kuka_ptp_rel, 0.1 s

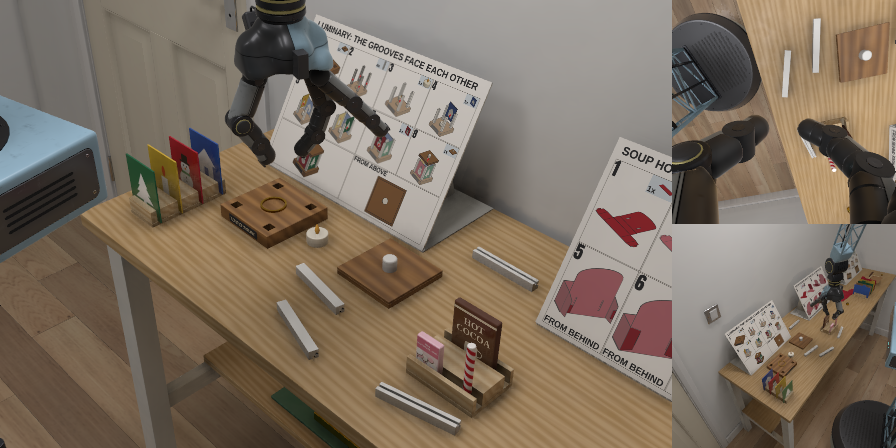R joints -1 24 -21 138 24 22 -11, 460 -125 318, -1 1 -100, 87 -50 -2, 27, tips 0 -27 175, 30 124 157, 0 24 178, -30 124 157. Torso joints 752. Camera -317 -746 875, 68 47 -57, 57 -82 -1

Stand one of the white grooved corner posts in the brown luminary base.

PTP_REL {A1 -0.04, A2 -0.01, A3 -0.04, A4 0.03, A5 0.06, A6 -0.02, A7 -0.06}
GRIP(27.7)
SET_torso({t1 -9.7})
